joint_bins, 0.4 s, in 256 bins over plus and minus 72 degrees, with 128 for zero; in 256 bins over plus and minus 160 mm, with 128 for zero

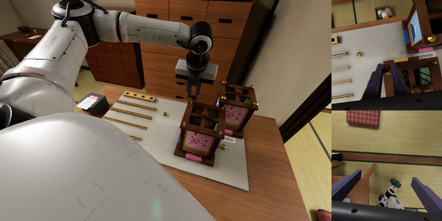R joints 154 58 -137 56 -72 115 -126, 400 -570 501, 0 0 -100, -91 -41 0, 128. L joints 110 54 -111 104 -97 79 77, 524 311 257, 26 14 -95, 46 -89 0, 21. Torso joints 390. Base. Head 46 45. Camera 126 59 622, 49 52 -70, 73 -69 0

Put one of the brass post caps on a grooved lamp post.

128 128 128 128 128 128 128 255 125 128 127 128 125 125 129 1 128 128 128 128 128 128
